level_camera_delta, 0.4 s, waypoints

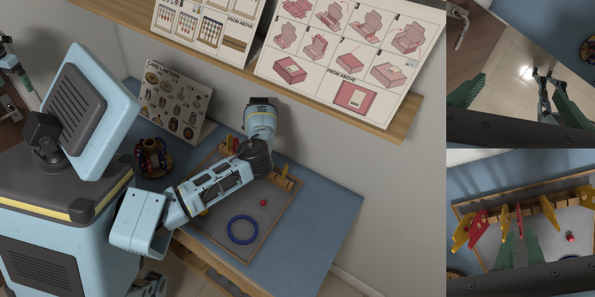R 134 979 862, 0 100 0, 81 0 -59, 18. L -747 695 889, -1 100 0, 97 1 -26, 110. Base. Camera 1157, 0 76 65, 100 0 0

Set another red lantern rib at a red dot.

R500528501500499500500 L500500500 B500500500
